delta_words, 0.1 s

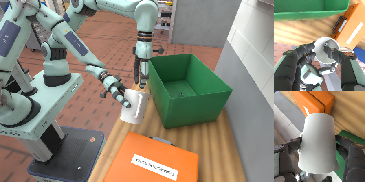R -25 455 461, 69 31 -65, 33 66 67, 98, tips 0 -63 177, 15 57 178, -15 59 178. L 16 377 526, -7 97 -24, 16 -22 -96, 26, tips 0 25 176, 15 -24 178, -15 -23 178. Camera 627, -1 63 77, 100 1 0

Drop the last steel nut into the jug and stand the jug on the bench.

R right 0 close 15t500515500i500489500m500488500 L right 34 up 17 away 26 tipaway 2 cw 6 tipright 5 open 7t500504500i500497500m500497500
